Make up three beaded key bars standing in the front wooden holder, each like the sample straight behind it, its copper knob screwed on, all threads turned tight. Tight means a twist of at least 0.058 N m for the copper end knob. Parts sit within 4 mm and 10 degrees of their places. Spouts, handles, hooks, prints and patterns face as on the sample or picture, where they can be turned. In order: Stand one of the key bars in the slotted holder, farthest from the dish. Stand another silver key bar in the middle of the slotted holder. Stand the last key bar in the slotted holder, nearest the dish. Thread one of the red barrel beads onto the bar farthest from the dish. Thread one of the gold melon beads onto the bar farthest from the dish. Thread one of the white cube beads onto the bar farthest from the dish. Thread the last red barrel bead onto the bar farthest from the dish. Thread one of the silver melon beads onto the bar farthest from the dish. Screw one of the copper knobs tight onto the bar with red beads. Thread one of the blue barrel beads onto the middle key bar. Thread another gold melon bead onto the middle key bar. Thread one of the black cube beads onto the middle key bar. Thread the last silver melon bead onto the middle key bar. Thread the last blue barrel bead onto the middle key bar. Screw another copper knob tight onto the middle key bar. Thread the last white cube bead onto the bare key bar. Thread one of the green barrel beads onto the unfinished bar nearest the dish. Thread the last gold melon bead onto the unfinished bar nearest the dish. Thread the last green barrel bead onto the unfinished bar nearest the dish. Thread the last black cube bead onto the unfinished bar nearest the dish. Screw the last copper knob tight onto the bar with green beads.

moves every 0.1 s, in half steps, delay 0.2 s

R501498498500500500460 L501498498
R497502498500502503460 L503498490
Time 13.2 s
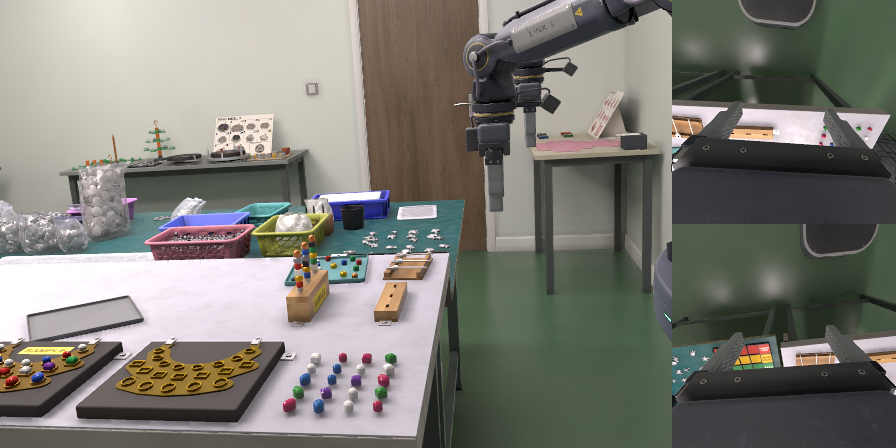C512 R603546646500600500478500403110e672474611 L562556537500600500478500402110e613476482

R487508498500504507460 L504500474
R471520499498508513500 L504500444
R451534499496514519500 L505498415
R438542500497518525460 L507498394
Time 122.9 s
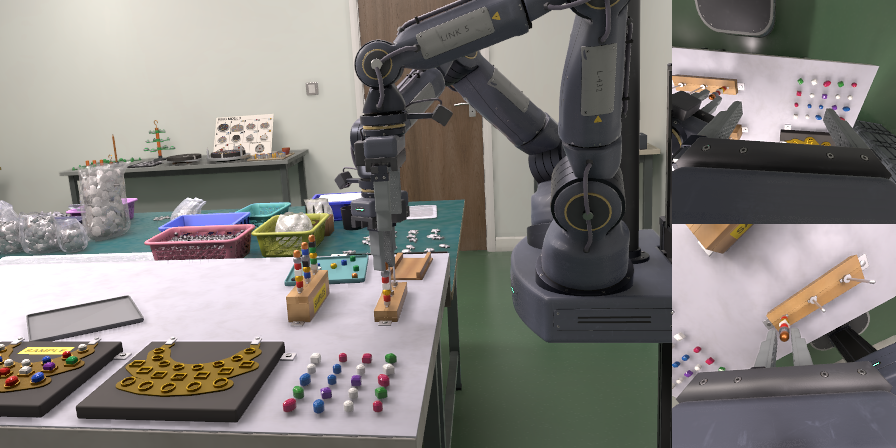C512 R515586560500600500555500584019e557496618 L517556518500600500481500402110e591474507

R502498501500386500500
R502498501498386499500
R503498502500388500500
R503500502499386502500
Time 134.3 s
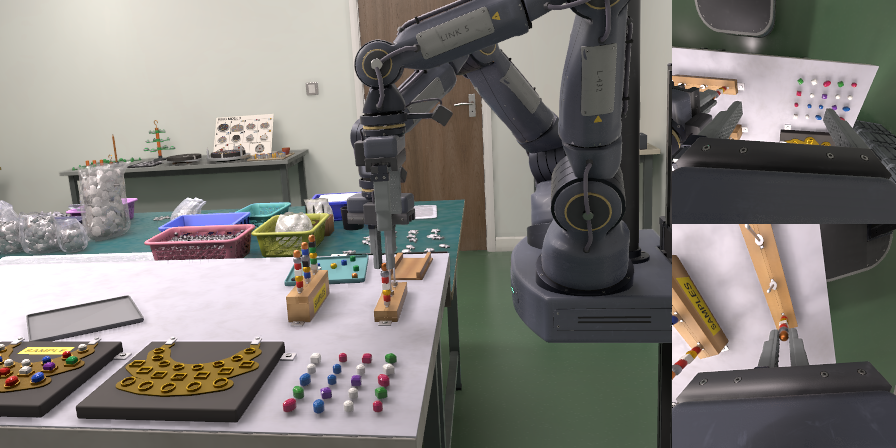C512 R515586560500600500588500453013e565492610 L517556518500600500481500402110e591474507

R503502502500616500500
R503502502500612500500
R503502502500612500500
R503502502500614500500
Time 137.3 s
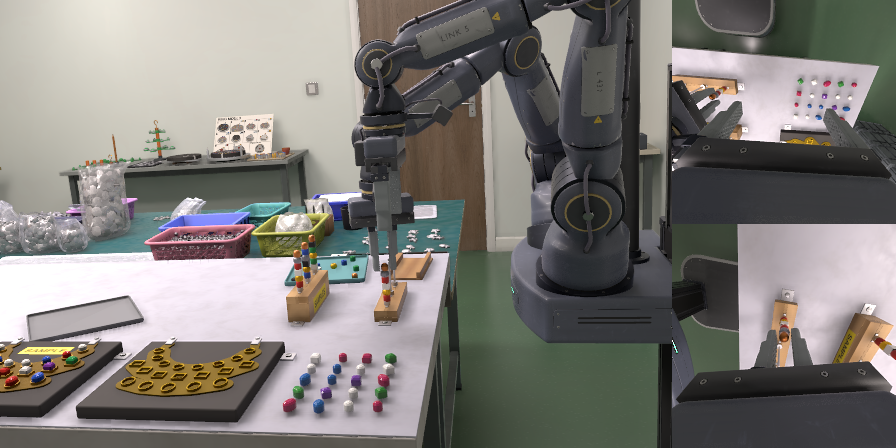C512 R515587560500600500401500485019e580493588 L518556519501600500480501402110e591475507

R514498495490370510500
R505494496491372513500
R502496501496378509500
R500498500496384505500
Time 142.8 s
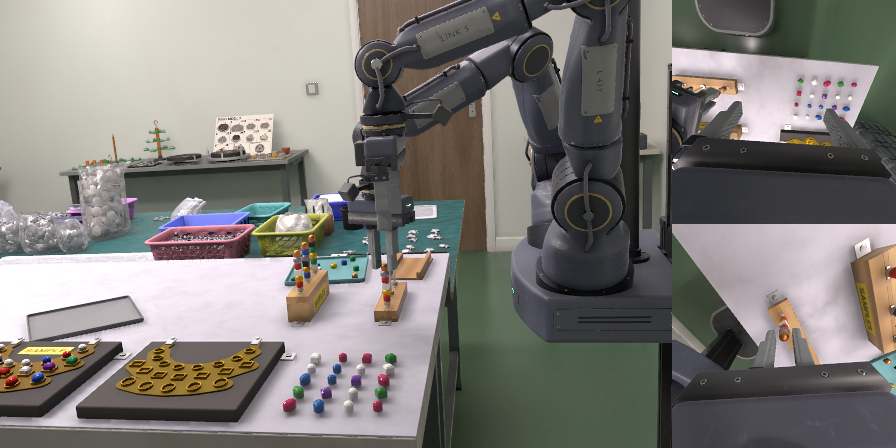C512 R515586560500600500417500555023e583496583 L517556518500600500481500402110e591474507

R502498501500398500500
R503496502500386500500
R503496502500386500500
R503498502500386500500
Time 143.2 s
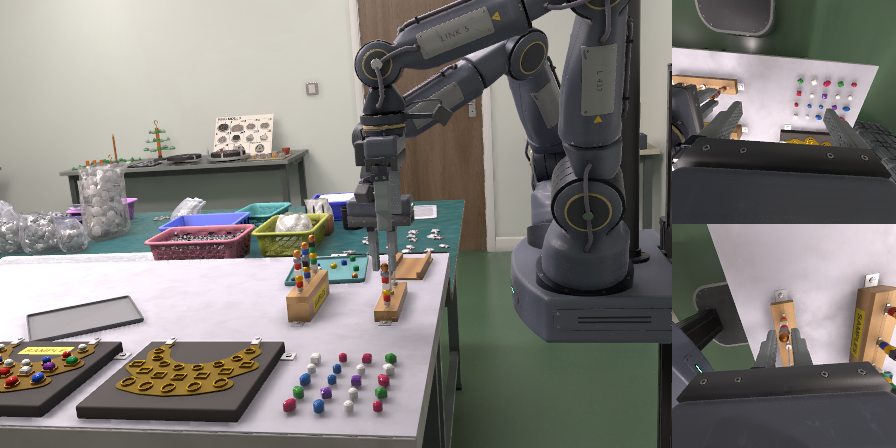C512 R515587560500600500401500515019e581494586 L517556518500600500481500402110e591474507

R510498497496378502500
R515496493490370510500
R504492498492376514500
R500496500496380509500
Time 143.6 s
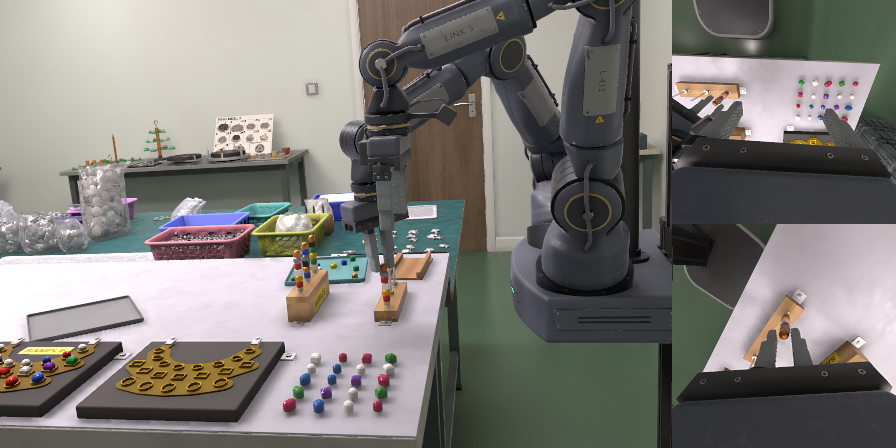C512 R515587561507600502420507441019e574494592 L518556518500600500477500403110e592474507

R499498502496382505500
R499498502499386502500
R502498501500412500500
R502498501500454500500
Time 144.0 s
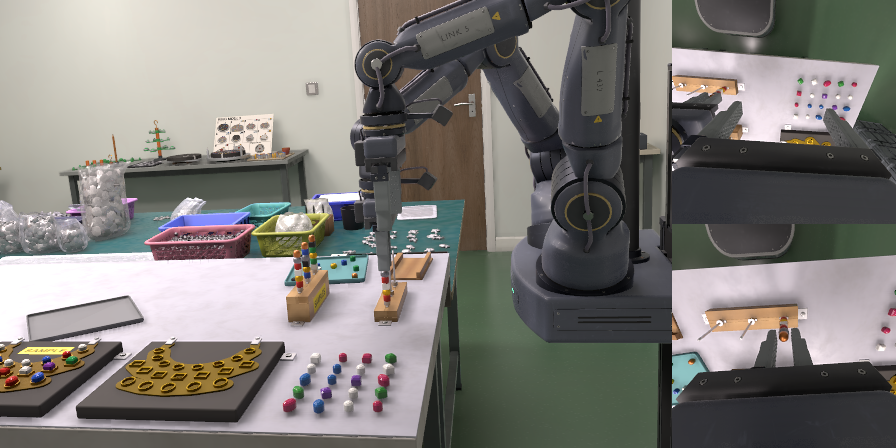C512 R515586560500600500495500400019e572491601 L517556518500600500481500402110e591474507

hold
hold
hold
hold
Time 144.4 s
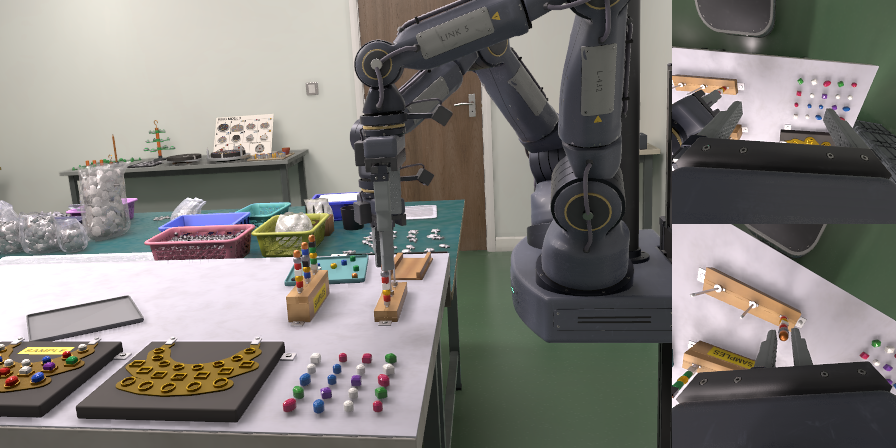C512 R515586560500600500535500406019e569491604 L517556518500600500481500402110e591474507

R502500501499500502489
hold
R503498502500500500500
hold
hold
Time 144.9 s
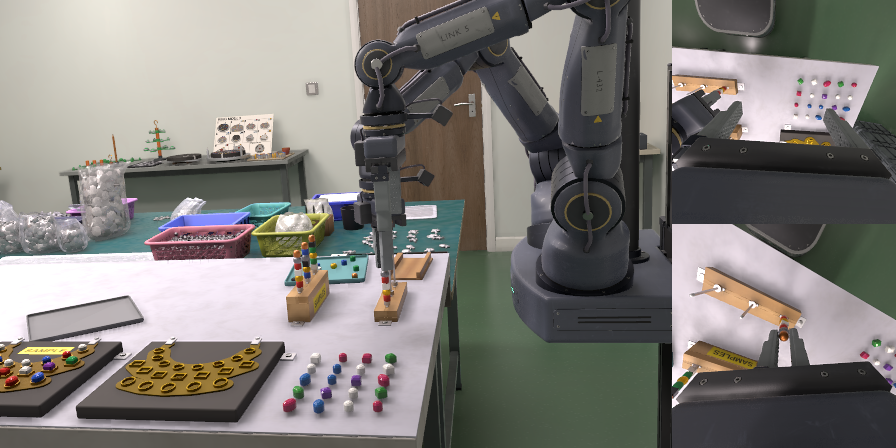C512 R515586560500600500535500406013e569491604 L517556518500600500481500402110e591474507

hold
R502498501500526500500e508500486
R502498501500570500504
R503500500500600500500
R503500502500612500500
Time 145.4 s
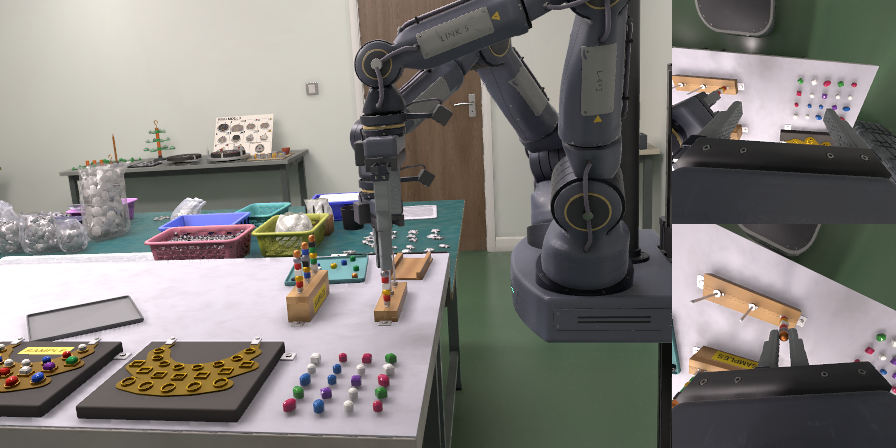C512 R515586560500600500521500402013e570491603 L517556518500600500481500402110e591474507

R503500502500612500500
R503500502500614500500
R502500501500612500500
R502500501500614500500
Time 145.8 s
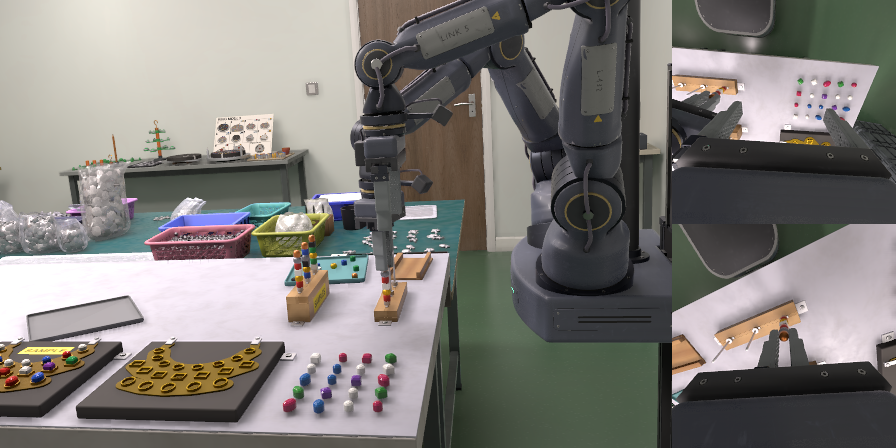C512 R515586560500600500444500417013e574491597 L517556518500600500481500402110e591474507

R502500501502614501500
R502500501502614501500
R503500502502616497500e522522456
R503500500502616497500
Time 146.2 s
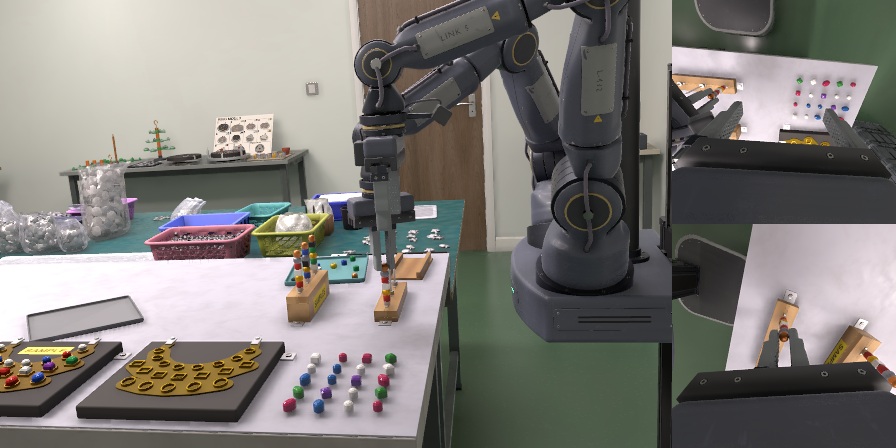C512 R515586560499600499401499485013e579492590 L517556518500600500481500402109e591474507

R503500500502590501500
R502500501500546500500
hold
hold
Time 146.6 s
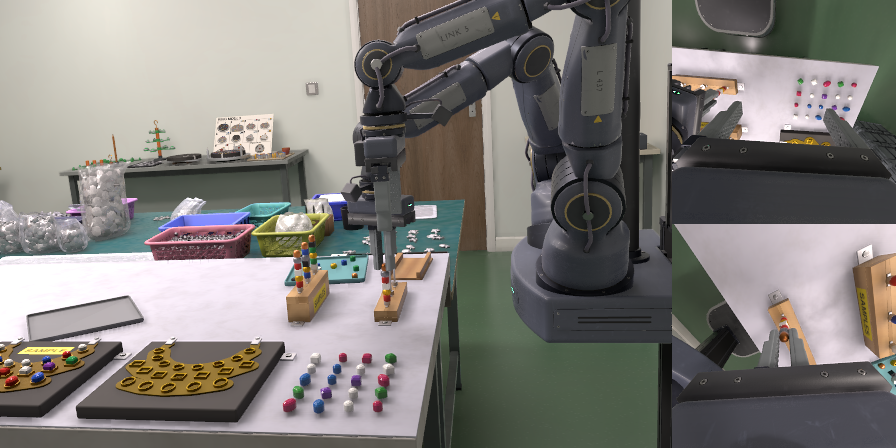C512 R515586560500600500415500553013e584496582 L517556518500600500481500402110e591474507

R503500502
R503500502500500500510
hold
hold
hold
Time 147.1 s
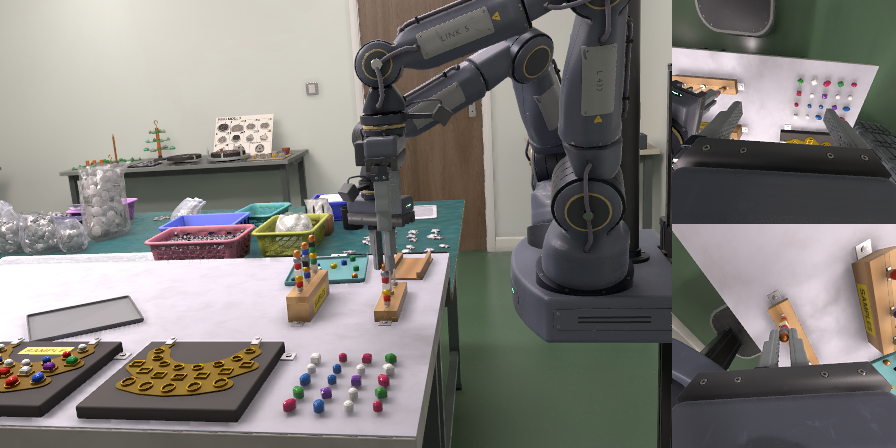C512 R515586560500600500416500555013e583496582 L517556518500600500481500402110e591474507

hold
hold
R502498501500476500500
R502498501499432502500
R502498501499398502500
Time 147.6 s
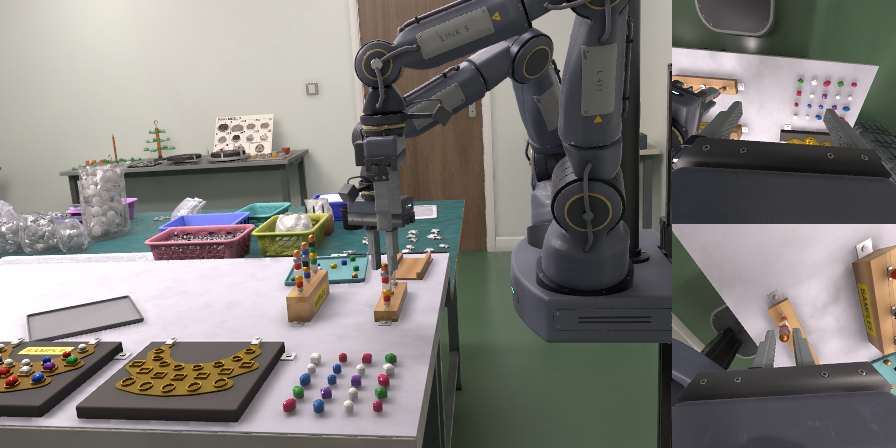C512 R515587560501600500415501553023e583496582 L517556518500600500481500402110e591474507

R503498502500388500500
R503496502500388500500
R502496501500386500500
R510496497498378503500
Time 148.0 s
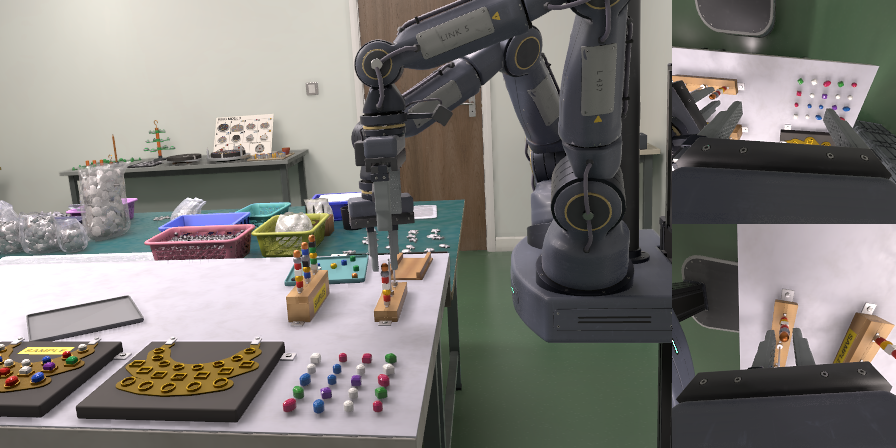C512 R515587560501600500401501485023e580494588 L518556519501600500480501402110e591474507

R514498495490368510500
R505494496489376515500
R500496500494382508500
R500496500496384505500e486496527
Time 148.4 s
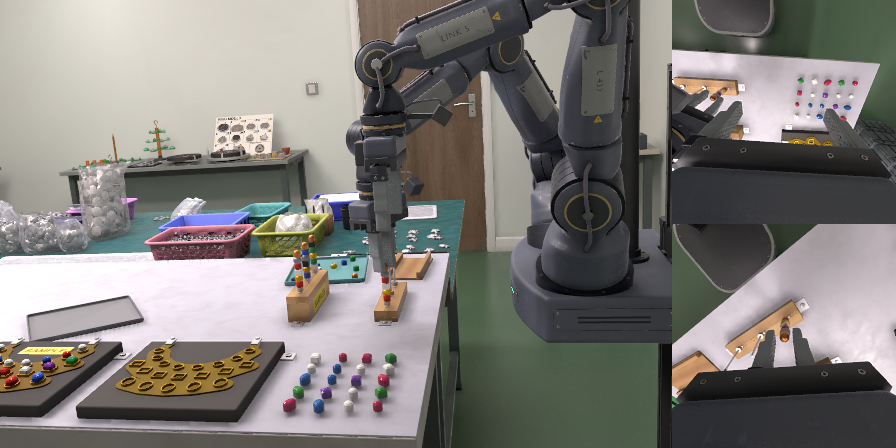C512 R515586560503600501445502417023e574493595 L517556518500600500479500402110e592474507

R499498502499384502500
R502498501500412503500
R502498501499456502500
R503498502500488500500
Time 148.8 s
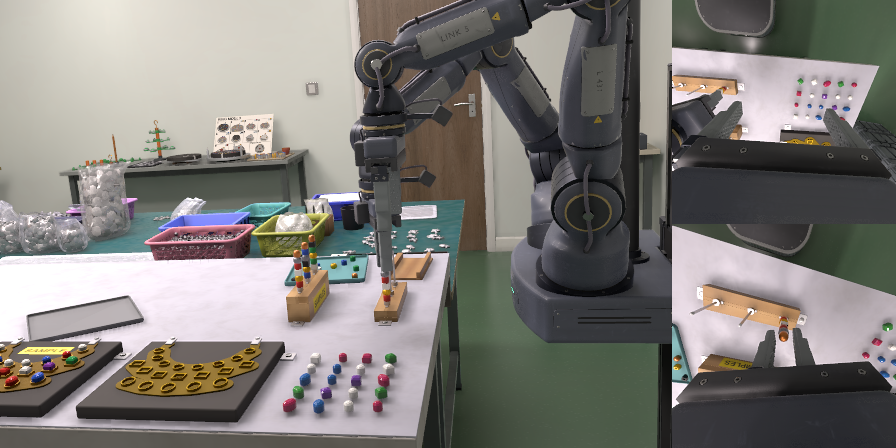C512 R515586560501600500524500403023e571491602 L517556518500600500481500402110e591474507

hold
hold
R502500501500500500484
hold
hold
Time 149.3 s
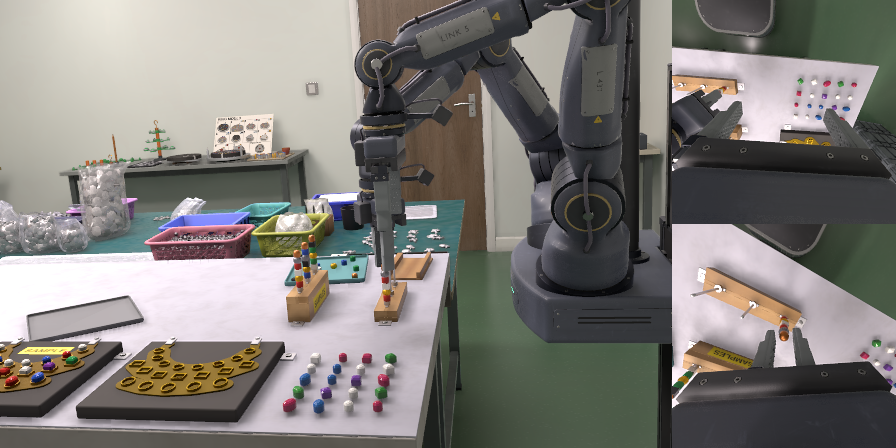C512 R515586560500600500535500406023e570491603 L517556518500600500481500402110e591474507

hold
hold
hold
R503498502500526500500
R503498502500570500500
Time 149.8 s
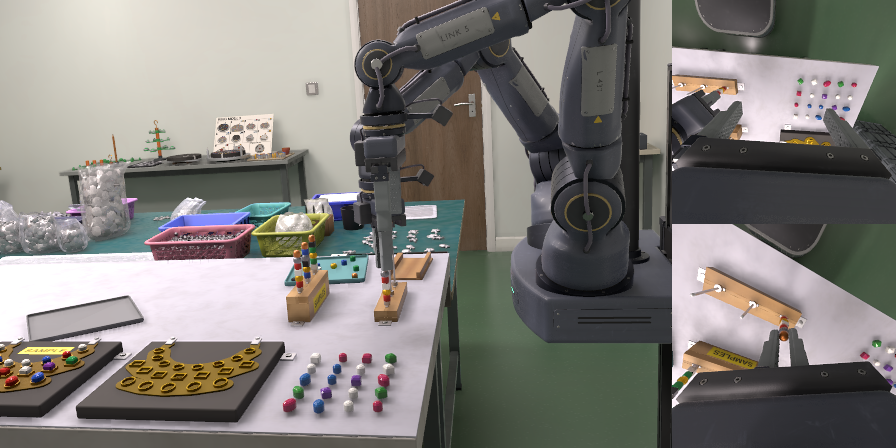C512 R515586560500600500535500406012e570491603 L517556518500600500481500402110e591474507

R502498501500602500500
R502500501500612500500
R502500501500614500500
R503500502500612500500
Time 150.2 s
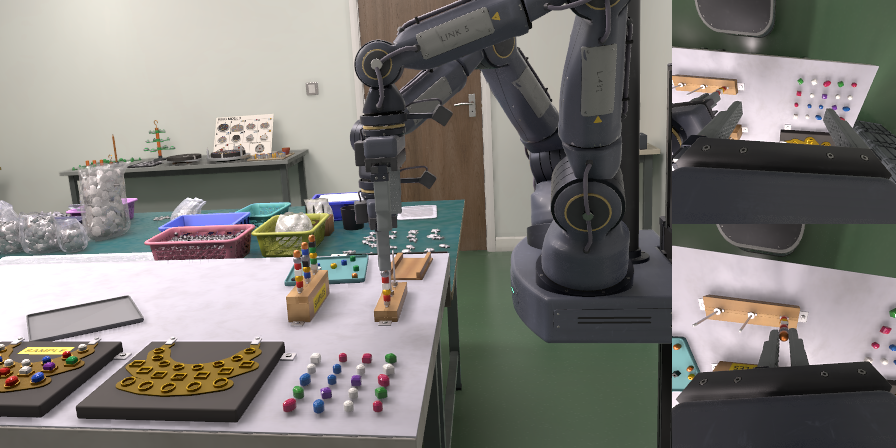C512 R515586560501600500492500400013e572491600 L517556518500600500481500402110e591474507

R503500502502612501500
R502500501502614501500
R502500501500614500500
R502502501499612502500
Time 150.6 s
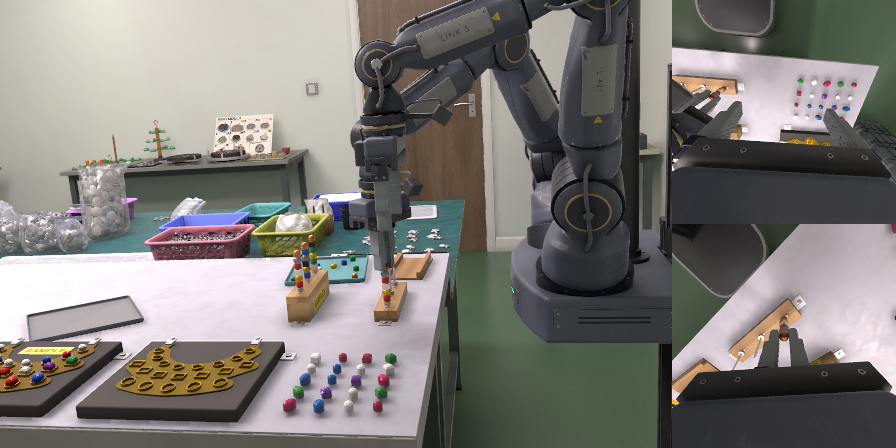C512 R515586560500600500421500439013e577492593 L517556518500600500481500402110e591474507

R503500502502616497500
R503502500502614497500e518524454
R500500500503588500500
R503500502502546501500
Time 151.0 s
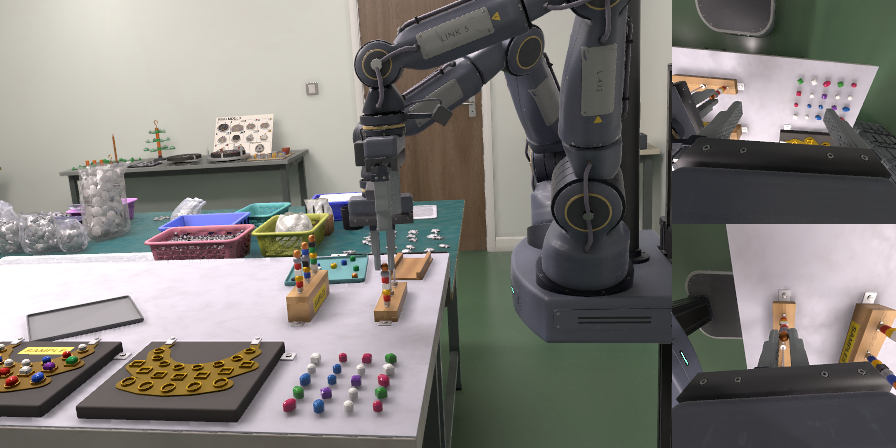C512 R515586560500600499402500518013e581494586 L517556518500600500481500402110e591474507

R503500502
hold
hold
R502500501500500500511
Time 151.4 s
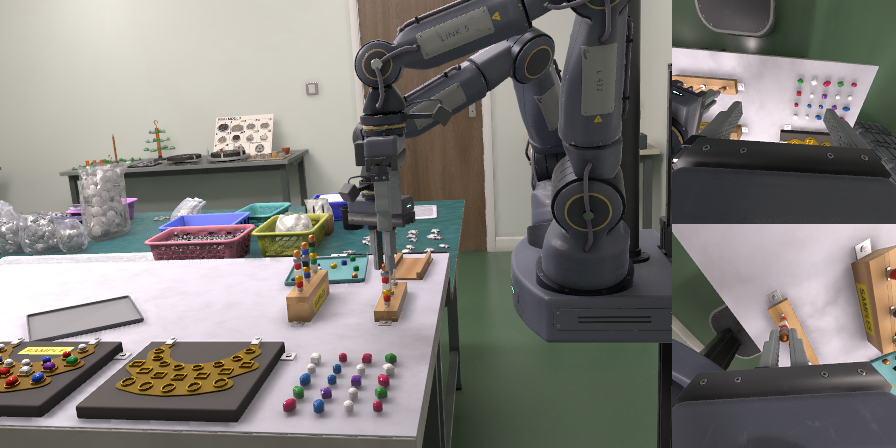C512 R515586560500600500416500555012e584496582 L517556518500600500481500402110e591474507

hold
hold
hold
hold
hold
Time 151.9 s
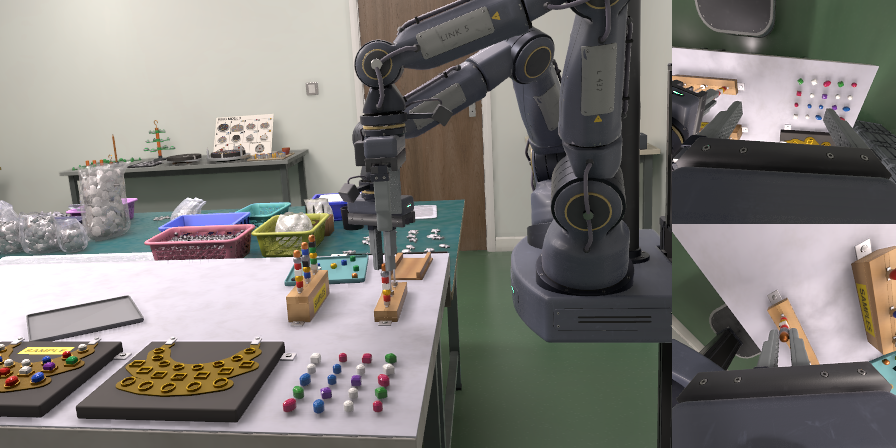C512 R515587560500600500416500554021e584496582 L517556518500600500481500402110e591474507

R503492502
R503478502
R500472510500498500500
R492476524500492500500
R483490547500486500500
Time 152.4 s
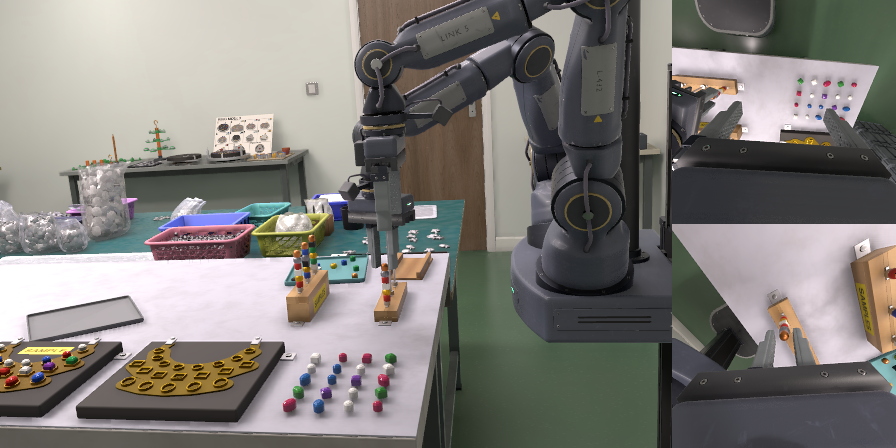C512 R515585560500600500416500555023e584496582 L517556518500600500481500402110e591474507

R474506570500478500500
R470518587498472499500
R464520598500468500500
R464520598499468502500
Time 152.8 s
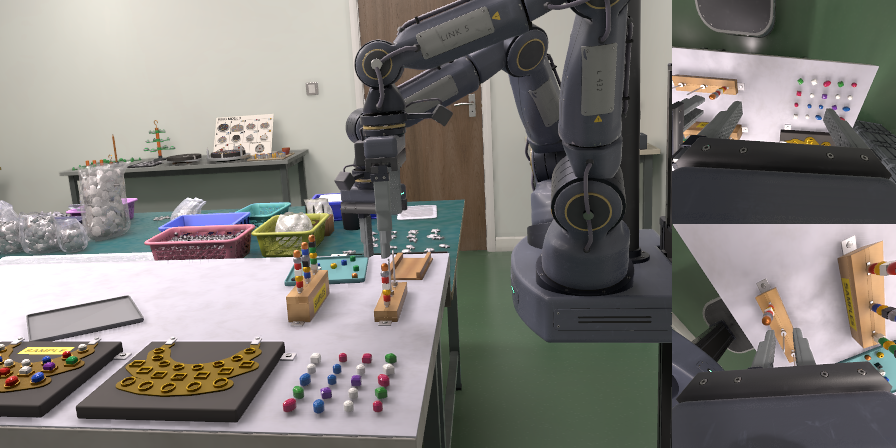C512 R512583569500600500411500546023e581493587 L517556518500600500481500402110e591474507

R466520596499470502500
R463522599500470500500
R463520596500468500500
R464520595500468500500
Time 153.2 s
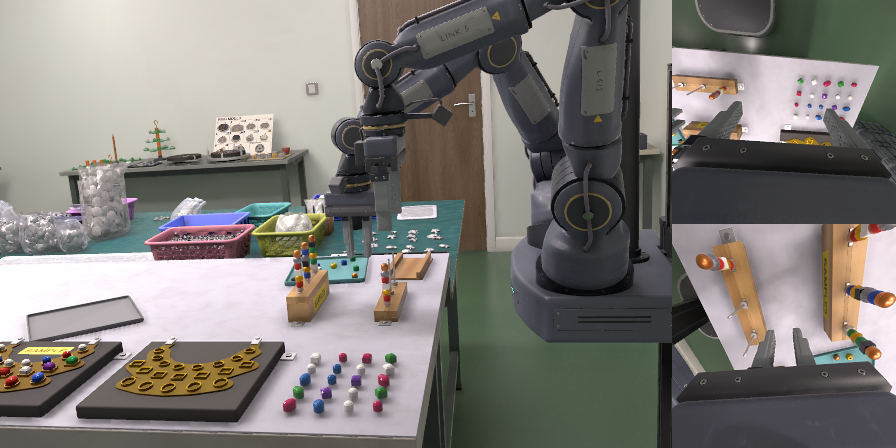C512 R503588589500600500403500524023e572492598 L517556518500600500481500402110e591474507

R464522598502468501500
R464522598502468501500
R463520599500468500500
R466520596500470500500
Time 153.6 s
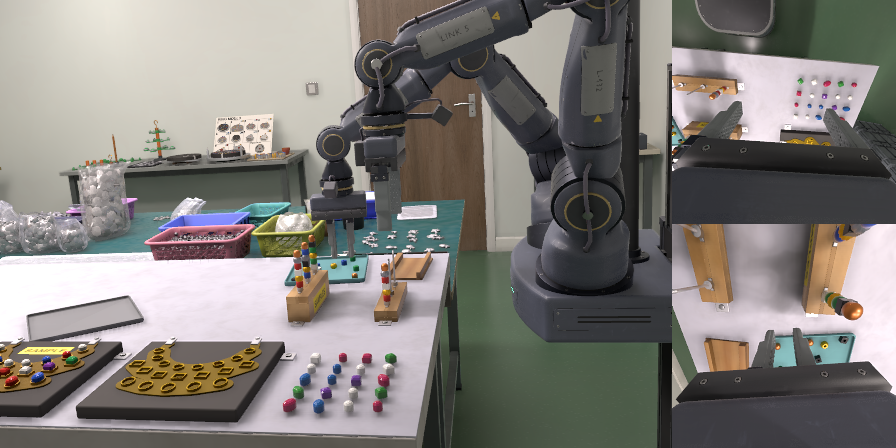C512 R495593610500600500400500501023e562494610 L517556518500600500481500402110e591474507

R466522599499468502500
R465520593499470502500
R466520592500470500500
R472516573500476500500
